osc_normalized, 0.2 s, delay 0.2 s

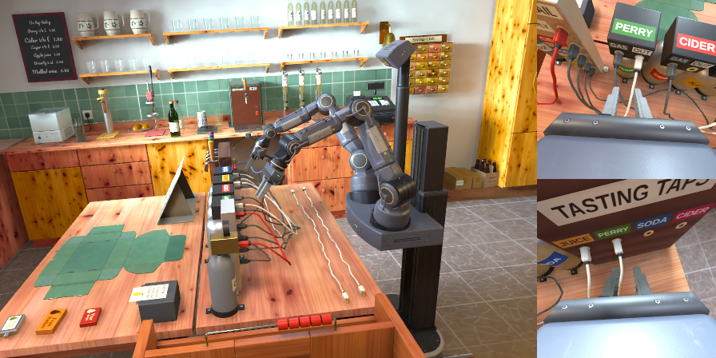R 608 -422 196, 57 -8 -82, -15 -99 0, 25. L 592 157 262, 57 7 -82, 13 -99 1, 25. Base. Camera 684 1579 823, -9 -94 -33, -99 11 -5

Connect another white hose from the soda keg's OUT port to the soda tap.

[-0.170, -0.034, -0.047, 0.000, -0.004, -0.206, 0.54, -0.232, 0.188, -0.026, 0.005, -0.004, 0.213, 0.54, 0.000, 0.000, 0.000]
